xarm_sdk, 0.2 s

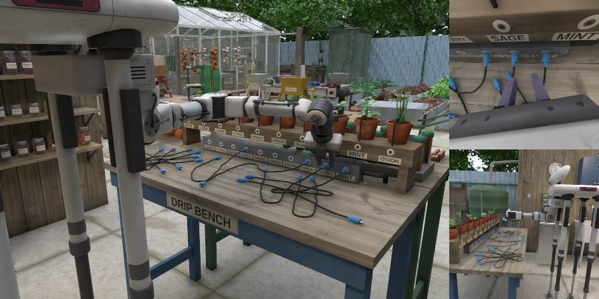R 799 -270 81, 50 12 -86, 24 -97 1, 32. Base. Camera -272 -782 438, 71 65 -26, 67 -74 -1
arm.set_servo_cartesian([799.2, -270.2, 81.2, 179.5, -31.1, 14.4])
arm.set_gripper_position(244)
base.move(0.0, 0.0, 0.0)

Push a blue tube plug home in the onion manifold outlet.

arm.set_servo_cartesian([777.1, -218.9, 71.3, 179.3, -30.6, 29.9])
base.move(0.1, 0.0, 0.0)
